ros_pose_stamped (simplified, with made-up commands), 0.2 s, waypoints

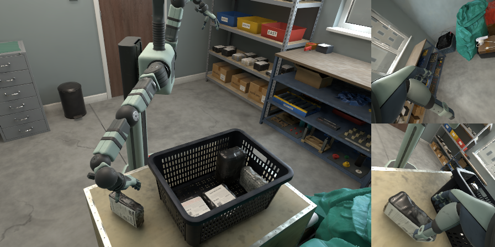R 26 -673 154, -9 2 -100, 49 87 -2, 78, tips 13 -6 104, 18 84 105, 3 85 105, -11 85 102. L 323 430 560, 0 0 -100, -100 0 0, 81, tips 13 10 103, 18 -89 104, 3 -89 105, -11 -90 102. Base. Camera 284 -1326 927, -5 84 -55, 100 8 4
right_pose: {position: {x: 0.0261, y: -0.6731, z: 0.1539}, orientation: {x: -0.255, y: -0.966, z: 0.001, w: 0.046}}
right_gripper: {position: 0.0780}
right_thumb: {thumb_x: 0.0126, thumb_y: -0.0061, thumb_z: 0.1043}
right_index: {index_x: 0.0175, index_y: 0.0844, index_z: 0.1054}
right_middle: {middle_x: 0.0032, middle_y: 0.0848, middle_z: 0.1051}
right_ring: {ring_x: -0.0106, ring_y: 0.0851, ring_z: 0.1017}
left_pose: {position: {x: 0.3227, y: 0.4302, z: 0.5596}, orientation: {x: 0.707, y: -0.707, z: 0.000, w: 0.001}}
left_gripper: {position: 0.0806}
left_thumb: {thumb_x: 0.0126, thumb_y: 0.0103, thumb_z: 0.1033}
left_index: {index_x: 0.0177, index_y: -0.0890, index_z: 0.1043}
left_middle: {middle_x: 0.0033, middle_y: -0.0895, middle_z: 0.1053}
left_ring: {ring_x: -0.0106, ring_y: -0.0901, ring_z: 0.1021}
base: {forward: 0.0000, left: 0.0000, turn_left: 0.000}

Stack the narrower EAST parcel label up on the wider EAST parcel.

right_pose: {position: {x: 0.0178, y: -0.6698, z: 0.1279}, orientation: {x: -0.255, y: -0.966, z: -0.006, w: 0.034}}
right_gripper: {position: 0.0784}
right_thumb: {thumb_x: 0.0125, thumb_y: -0.0060, thumb_z: 0.1040}
right_index: {index_x: 0.0176, index_y: 0.0841, index_z: 0.1050}
right_middle: {middle_x: 0.0032, middle_y: 0.0846, middle_z: 0.1051}
right_ring: {ring_x: -0.0107, ring_y: 0.0849, ring_z: 0.1018}
base: {forward: -0.0001, left: -0.0003, turn_left: 0.001}
